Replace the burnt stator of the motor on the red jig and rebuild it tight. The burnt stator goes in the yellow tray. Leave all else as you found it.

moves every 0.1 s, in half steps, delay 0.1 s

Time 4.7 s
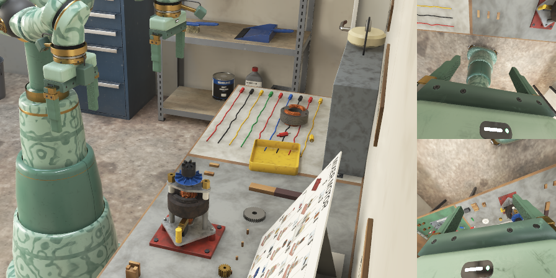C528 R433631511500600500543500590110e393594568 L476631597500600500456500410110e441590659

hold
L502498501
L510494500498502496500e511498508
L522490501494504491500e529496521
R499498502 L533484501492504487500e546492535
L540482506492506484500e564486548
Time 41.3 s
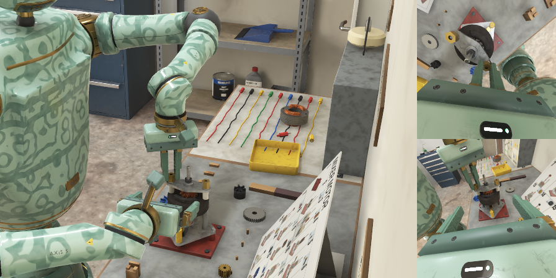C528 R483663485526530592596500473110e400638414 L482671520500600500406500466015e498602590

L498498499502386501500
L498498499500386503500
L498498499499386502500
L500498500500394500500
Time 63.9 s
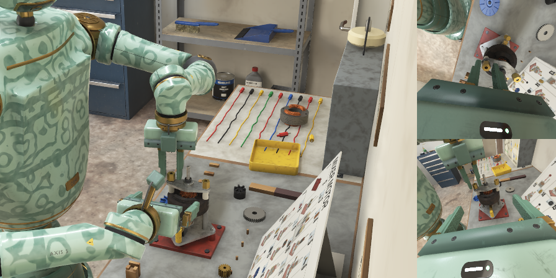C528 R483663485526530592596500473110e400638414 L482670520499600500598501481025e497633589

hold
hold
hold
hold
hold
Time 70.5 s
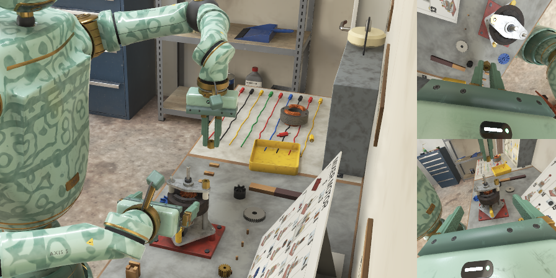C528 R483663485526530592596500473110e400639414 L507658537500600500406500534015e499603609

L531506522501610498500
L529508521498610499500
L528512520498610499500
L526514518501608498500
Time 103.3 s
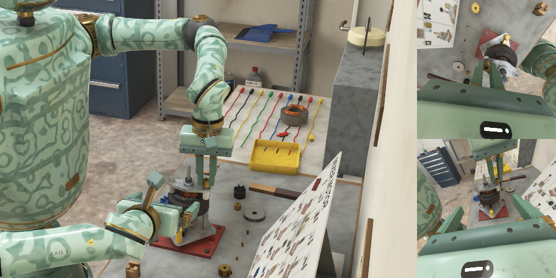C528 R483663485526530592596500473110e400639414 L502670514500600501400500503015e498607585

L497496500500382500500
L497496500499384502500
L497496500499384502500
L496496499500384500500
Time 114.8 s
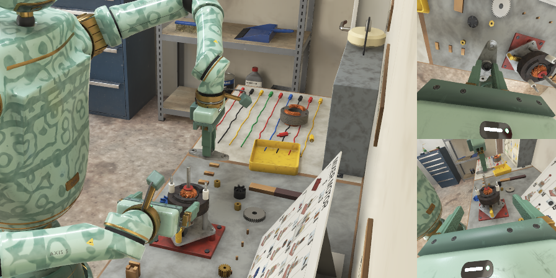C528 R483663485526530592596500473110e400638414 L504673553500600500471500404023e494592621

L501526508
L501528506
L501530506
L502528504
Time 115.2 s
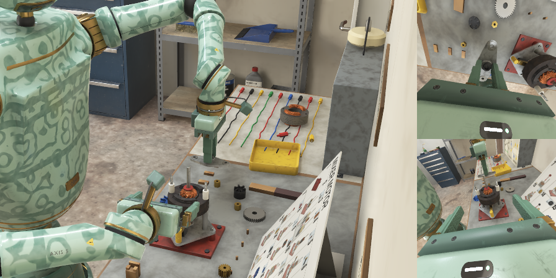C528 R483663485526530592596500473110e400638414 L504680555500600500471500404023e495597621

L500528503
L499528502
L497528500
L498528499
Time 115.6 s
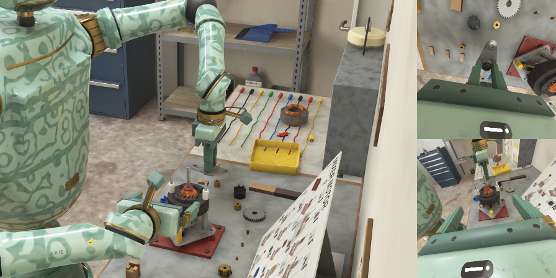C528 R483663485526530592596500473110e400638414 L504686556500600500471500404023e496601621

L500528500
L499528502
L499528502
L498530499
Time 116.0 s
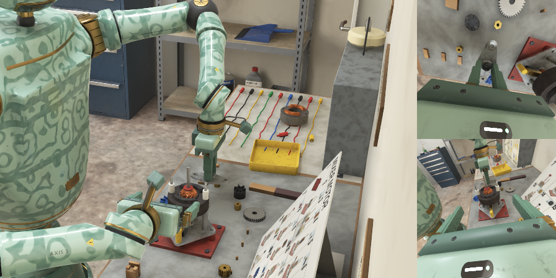C528 R483663485526530592596500473110e400638414 L504692556500600500471500404023e497604620

L500530500
L499528502
L499528502
L498528499
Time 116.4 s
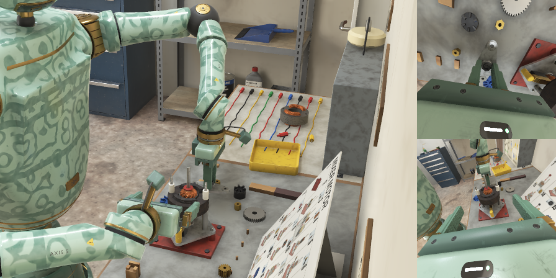C528 R483663485526530592596500473110e400638414 L504699556500600500470500404023e498609618

L500528500
L500524500
L499522502
L497518500e502506494
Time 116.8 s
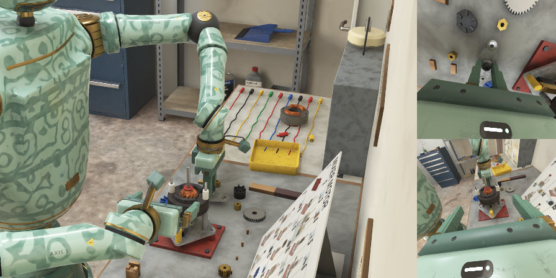C528 R483663485526530592596500473110e400638414 L504704555500600500471500404023e498612617

L500514500
L500512500
hold
hold
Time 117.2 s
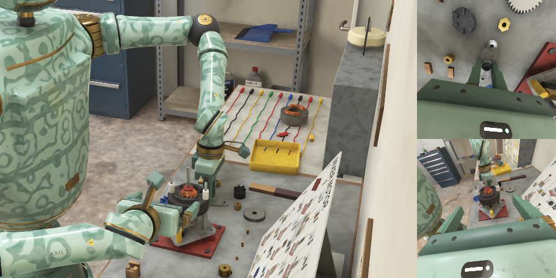C528 R483663485526530592596500473110e400638413 L504708555500600500470500404023e498614616

hold
L497502500
L497500500500500500513
hold
hold
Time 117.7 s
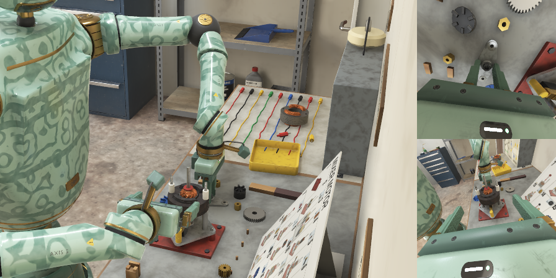C528 R483663485526530592596500473110e400639413 L504708555500600500471500404036e498614616

hold
L500496500
L500486500
L499472502
L499448502
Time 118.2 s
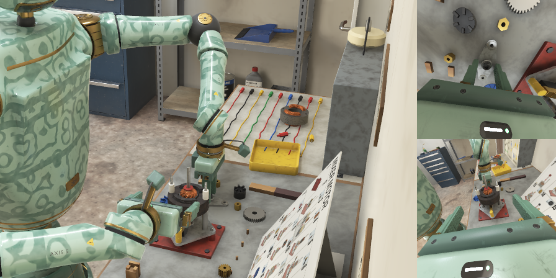C528 R483663485526530592596500473110e400638413 L504706555500600500470500404036e498613617

L500424500
L498402499
L497388498
L490386486
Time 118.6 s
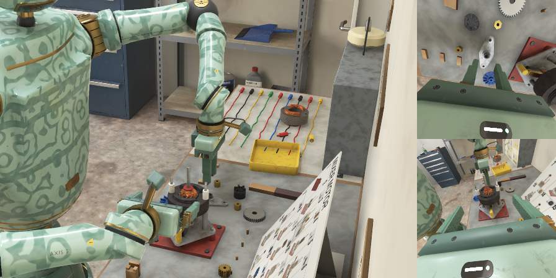C528 R483663485526530592596500473110e400638413 L504686555500600499471500404036e496600621

L480396469
L464416443
L451440424502500501490
L443466411
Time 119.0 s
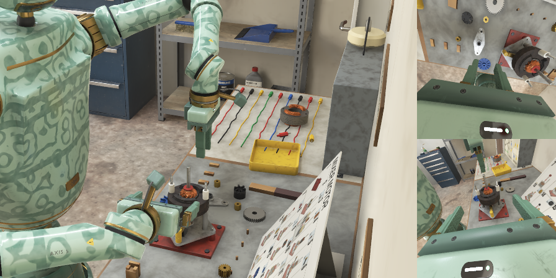C528 R483663485526530592596500473110e400638413 L499669547500600500471500404030e494590617

L441486404
L443496408499502502500
L447502419
L461516441
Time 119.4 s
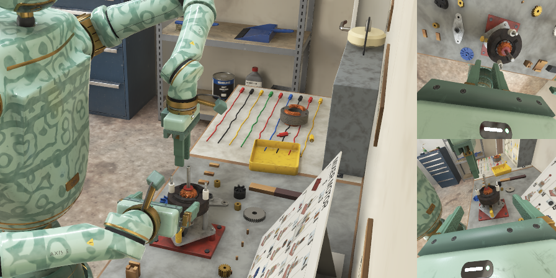C528 R483663485526530592596500473110e400638413 L485666525500600501470501405026e493584592

L477528464
L490538483
L498542496
L500538500
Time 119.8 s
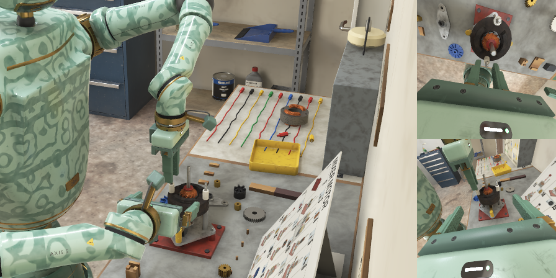C528 R483663485526530592596500473110e400638413 L482672520499600500470500405026e493587586

L499528502
hold
L499504502
hold
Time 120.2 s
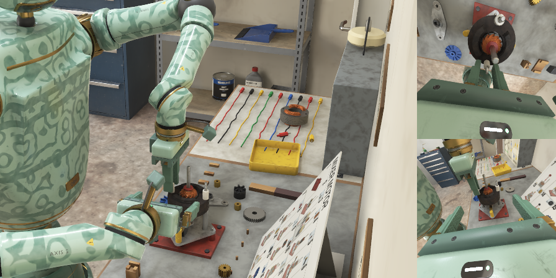C528 R483663485526530592596500473110e400638413 L482677520500600500470500405026e494591585

hold
L500498500
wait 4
L500500500500500500474
hold
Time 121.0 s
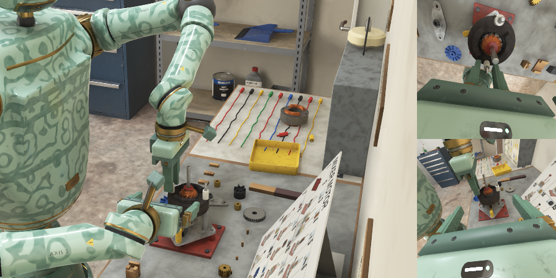C528 R483663485526530592596500473110e400638413 L482677520500600500470500405026e494591585

hold
hold
L500496500
L500486500
L498472499
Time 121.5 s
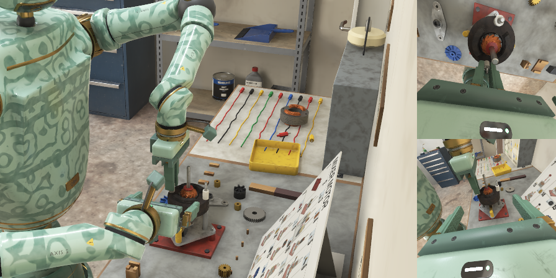C528 R483663485526530592596500473110e400638413 L483677520499600500470500405012e494591585

L497452500
L499438502
L500446507500502500500
L502466514500508500500
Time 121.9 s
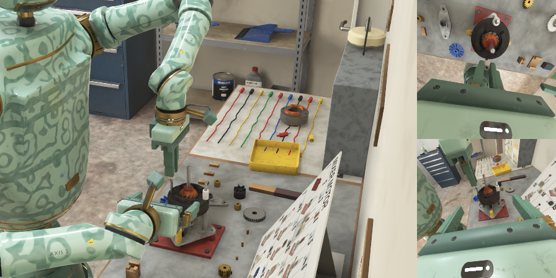C528 R483663485526530592596500473110e400638413 L483666520500600500470500405012e493585587

L506494529501524498500
L509520543500542500500
L512542562500560500500
L517556580501574498500
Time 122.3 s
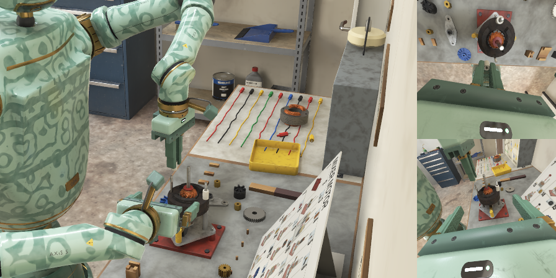C528 R483663485526530592596500473110e400638413 L484667527500600500449499414012e494586593

L519564592501582498500
L519568594501586498500
L519568594500586500500
L519566594501584498500
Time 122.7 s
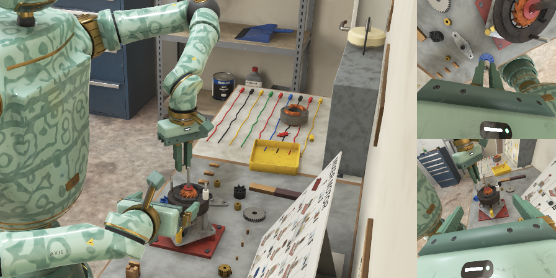C528 R483663485526530592596500473110e400638413 L488681546500600499409500459012e498600612

L518562589501580498500
L515556579501574498500
L512544560501560498500
L508534540501546498500
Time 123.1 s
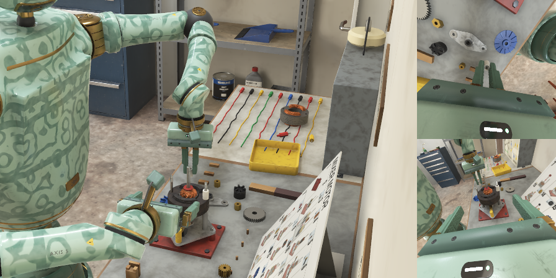C528 R483663485526530592596500473110e400638413 L492694565500600499401500514012e494614632

L504538525501526498500
L504548515
L501542508
L499532502
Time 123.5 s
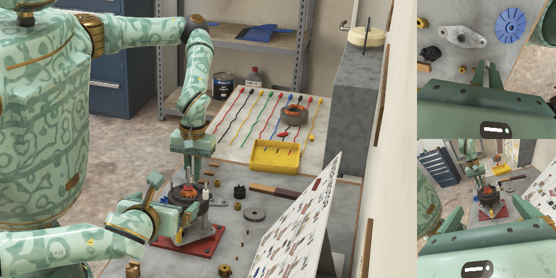C528 R483663485526530592596500473110e400638413 L493703569500600500405500530012e491620637

L498522499500500500500
L500516500
L500510500
hold
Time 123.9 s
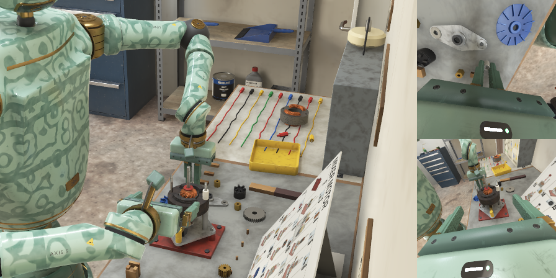C528 R483663485526530592596500473110e400638413 L493707569500600500405500530012e491623636

hold
hold
L500500500
L500498500500500500514
hold
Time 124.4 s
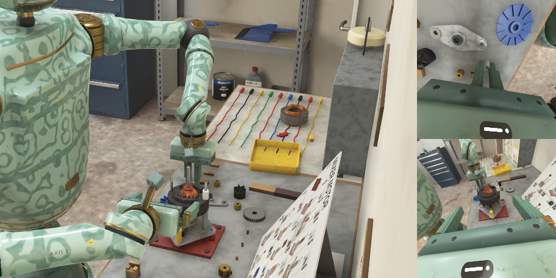C528 R483663485526530592596500473110e400638413 L493707569500600500405500530018e491623636

hold
hold
L497496500
L499486502
L500470500
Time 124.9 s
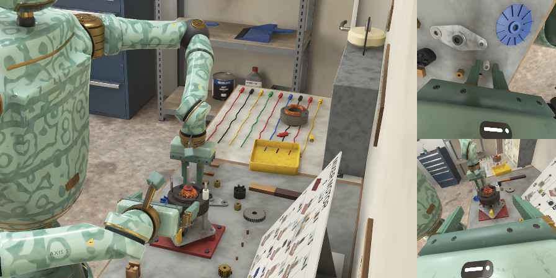C528 R483663485526530592596500473110e400638413 L493707569500600500405500530026e491623636

L500444500
L499420502e497448508
L497398500
L498386499
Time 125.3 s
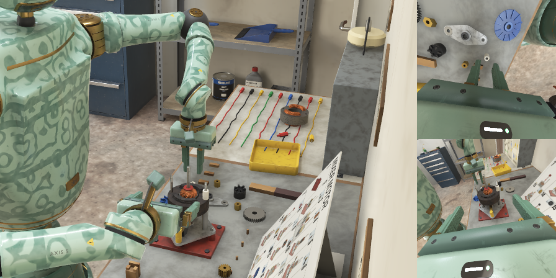C528 R483663485526530592596500473110e400638414 L493690569501600500405501530026e490612638

L500382497
L500382490
L502392472502494501500
L506406453502482501500
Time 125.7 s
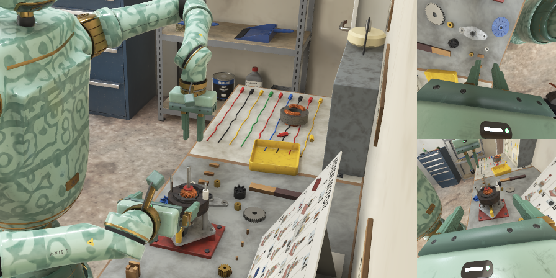C528 R483663485526530592596500473110e400638414 L494666567501600500404501528026e489598638

L510432431499448502500
L514454414499414502500
L516474398499398502500
L518488388500400500500
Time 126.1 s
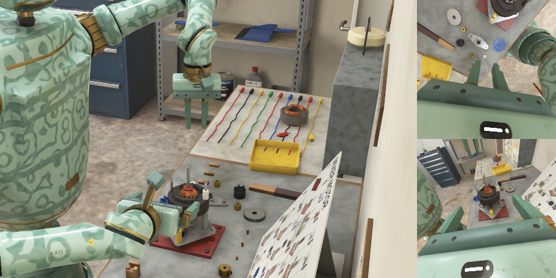C528 R483663485526530592596500473110e400638414 L496655552500600500401500485026e491589626

L518496381500400500500
L520498382498402499500
L516502394498408499500e485474386
L514508412497418500500
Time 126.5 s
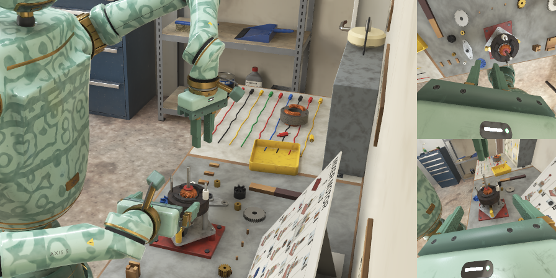C528 R483663485526530592596500473110e400638414 L500655525500600501443501418026e491579594

L510520434497442500500e493508431
L508538454498466499500e507534456
L506564475498484499500
L503580490
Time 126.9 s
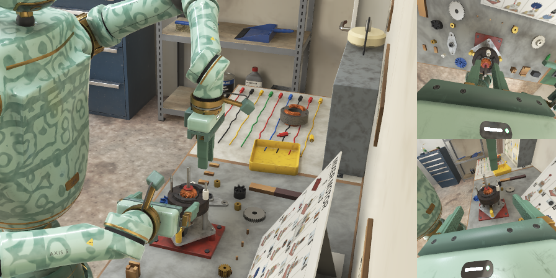C528 R483663485526530592596500473110e400638414 L502660515500600501470501405026e490581583

L500572497
L500554500
L499538502
L499528502
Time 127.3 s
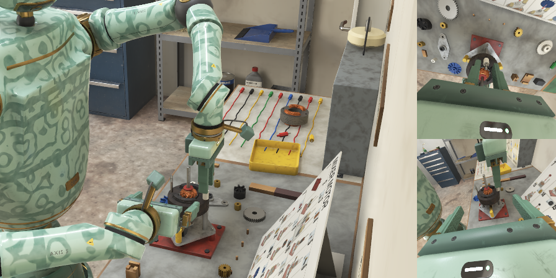C528 R483663485526530592596500473110e400638414 L502675514500600500470500405026e493591580

L499516502
hold
hold
hold
hold
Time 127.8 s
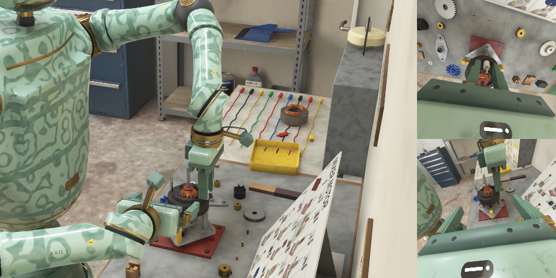C528 R483663485526530592596500473110e400638414 L502677514500600500470500405026e494592580

hold
L499498502500500500474
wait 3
L500498500
L500486500
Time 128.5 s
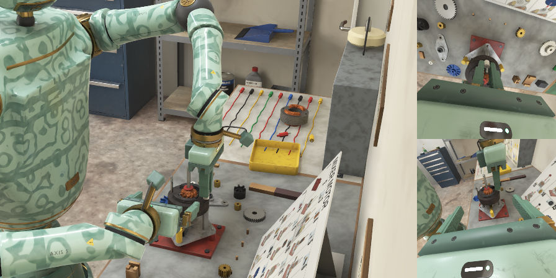C528 R483663485526530592596500473110e400638414 L502677514500600500470500405012e494592580

L499470502
L499448502
L499434502
L505446506
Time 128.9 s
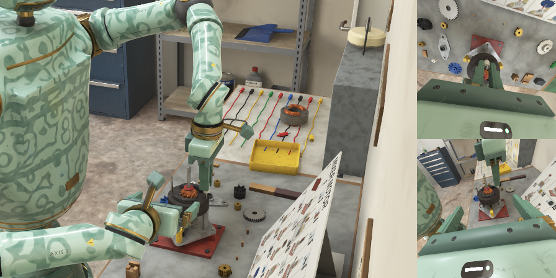C528 R483663485526530592596500473110e400638414 L502671514500600500470500405012e493589581

L514470518
L529504535
L545532551
L556550567
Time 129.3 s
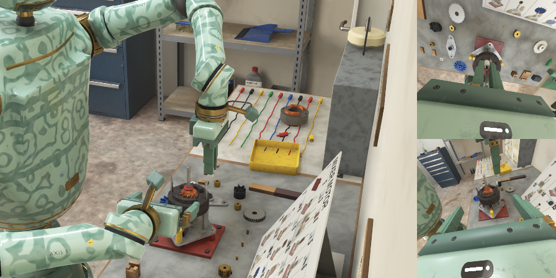C528 R483663485526530592596500473110e400638414 L505664518500600500470500405012e493586586

L566558576
L570560581e516538558
L571562582
L570560581
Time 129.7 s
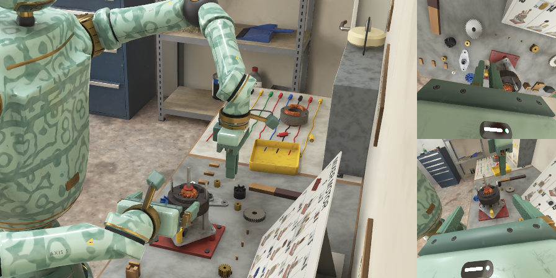C528 R483663485526530592596500473110e400638414 L519676533499600500470500405012e497594597

L568560580
L563560574
L554562563
L533566540
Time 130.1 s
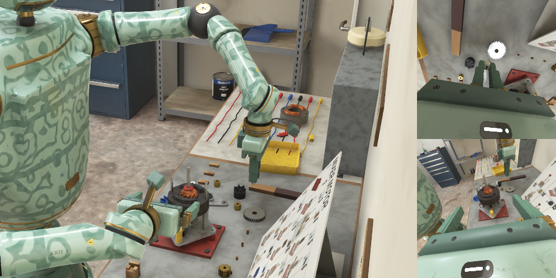C528 R483663485526530592596500473110e400638414 L533690550499600500470500405012e499605606

L514568518
L504556505
L500538500
L498524499
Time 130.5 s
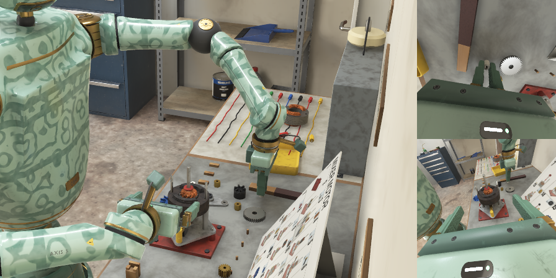C528 R483663485526530592596500473110e400638414 L538703555499600500470500405012e500615607

L500516500
L500508500
hold
hold
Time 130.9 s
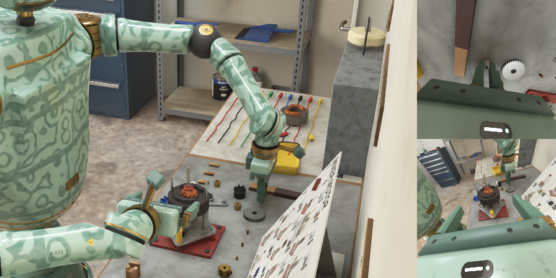C528 R483663485526530592596500473110e400638414 L538707555500600500470500405012e500618606

R494498491 L498502499500500500514
R486494478 L498500499
R473488459 L498488499
R462484443 L497470500e500472503
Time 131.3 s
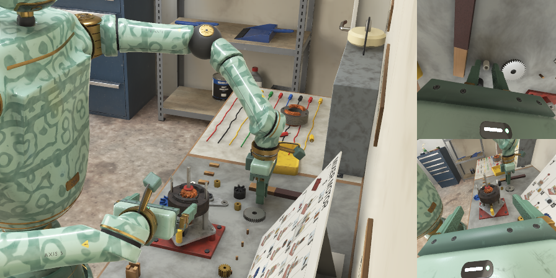C528 R480662480526530592596500473110e396637412 L538707555500600500470500405026e500617606

R456482434 L496446499e499458509
R457484436 L492422494
R467488452 L479410485
R479490471 L465410473502506501500
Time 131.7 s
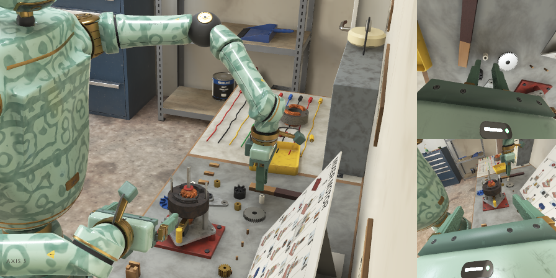C528 R473659468526530592596499473110e388632410 L537695554500600500470500405026e499610608

L459428471503530507500
R498498496 L461452472506560512540
L461468475510584514540
L458476473514596515540
